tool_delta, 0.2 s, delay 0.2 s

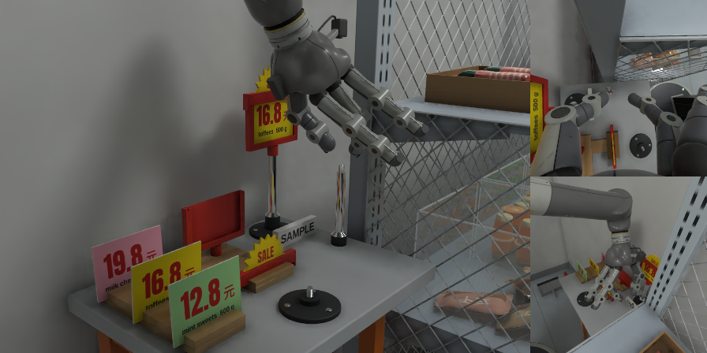R 110 187 832, 42 86 27, 64 -7 -76, 32, tips 0 -29 175, 30 125 157, 0 26 178, -30 125 157. Base. Camera 363, 0 28 96, 100 0 0

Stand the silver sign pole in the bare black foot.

R513481518501500500499t500500500i500499500m500500500r500499500
